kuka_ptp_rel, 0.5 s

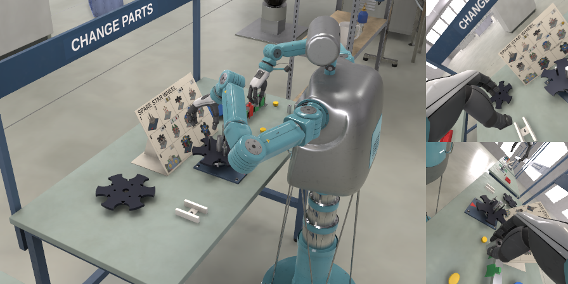R joints 81 70 -78 123 98 -56 -21, 392 -210 194, 0 0 -100, 34 94 0, 11, tips 15 31 124, 21 57 126, 4 58 125. L joints 95 76 -60 132 80 -92 54, 400 301 347, 1 0 -100, -100 0 -1, 60, tips 15 -9 124, 21 -85 125, 4 -84 125. Torso joints 370. Base. Camera -342 1813 1348, 36 -76 -54, -90 -43 1

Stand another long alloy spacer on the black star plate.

R: PTP_REL {A1 -0.14, A2 0.40, A3 0.03, A4 0.00, A5 0.30, A6 0.14, A7 -0.51}
R: GRIP(0.0)
R: SET_thumb({thumb_x 1.4, thumb_y 0.7, thumb_z -0.9})
L: PTP_REL {A1 0.21, A2 -0.41, A3 0.04, A4 0.21, A5 -0.02, A6 -0.44, A7 0.46}
L: GRIP(60.8)
SET_base({forward 44.0, left 133.5, turn_left 6.37})
